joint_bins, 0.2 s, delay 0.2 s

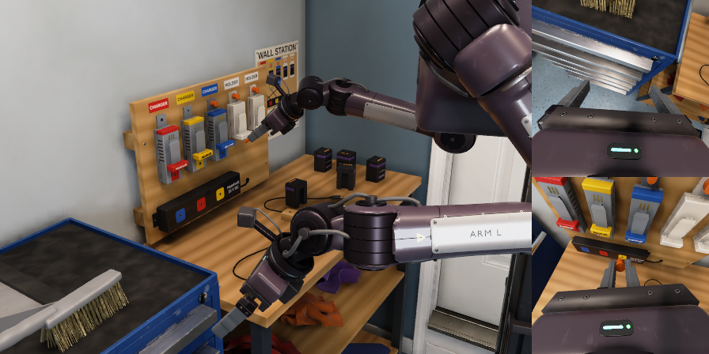R joints -5 15 11 107 -20 -50 16, 581 -337 287, 78 -8 -62, 0 -99 12, 16. L joints -42 3 22 129 -31 -43 22, 364 303 218, 65 -1 -76, 0 -100 1, 110. Torso joints 945. Base. Camera 68 941 719, 33 -87 -37, -94 -34 -3

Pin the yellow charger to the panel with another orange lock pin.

139 125 111 120 164 148 116 1 128 128 128 128 128 128 128 255 128 128 128 128
